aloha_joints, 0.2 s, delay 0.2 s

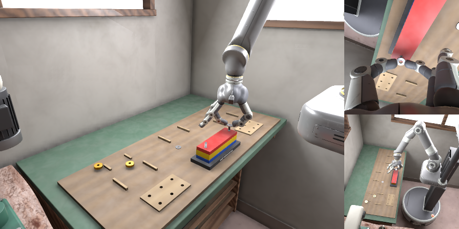R joints 19 33 16 130 -32 24 -15, 457 -33 102, 0 0 -100, 89 46 0, 16, tips 0 -22 158, 30 105 172, 0 17 160, -30 100 174. Torso joints 825. Base. Camera -1 708 516, 67 -62 -40, -68 -73 0
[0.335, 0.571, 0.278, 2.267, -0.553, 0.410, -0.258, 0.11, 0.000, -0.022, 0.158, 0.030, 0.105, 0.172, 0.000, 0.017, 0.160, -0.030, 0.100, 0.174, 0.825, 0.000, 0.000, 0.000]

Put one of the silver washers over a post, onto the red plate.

[0.307, 0.609, 0.247, 2.260, -0.563, 0.370, -0.226, 0.00, 0.000, -0.018, 0.156, 0.030, 0.112, 0.167, 0.000, 0.013, 0.157, -0.030, 0.101, 0.173, 0.825, 0.000, 0.000, 0.000]
